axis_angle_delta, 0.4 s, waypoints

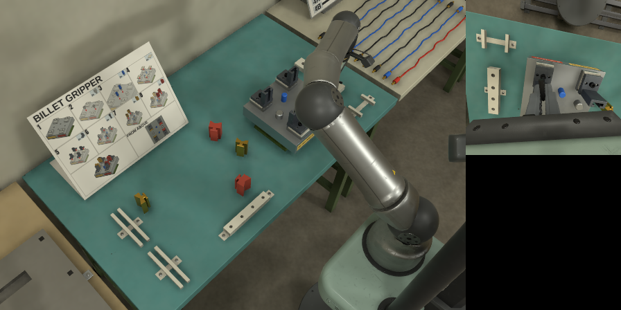R 463 -235 202, 0 0 -100, -27 96 0, 6. Base. Camera -17 663 1251, 40 -40 -82, -71 -71 0

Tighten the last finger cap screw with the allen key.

position: 0.1 -0.1 0.0; rotation: 0.00 0.00 1.00 54.7; gripper: 0.0
base: 0.0 0.0 0.0
